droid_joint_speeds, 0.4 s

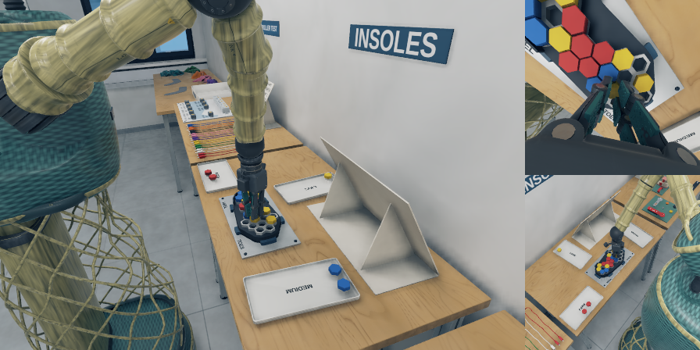R joints 122 36 22 125 -94 -38 47, 560 -249 76, 0 -1 -100, 47 -88 0, 14. Torso joints 808. Base. Camera 329 -1034 641, 28 84 -47, 94 -34 -4

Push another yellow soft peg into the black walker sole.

[-0.01, 0.00, 0.00, 0.00, -0.01, 0.00, 0.00, 0.88, 0.000, 0.000, 0.000, 0.000]
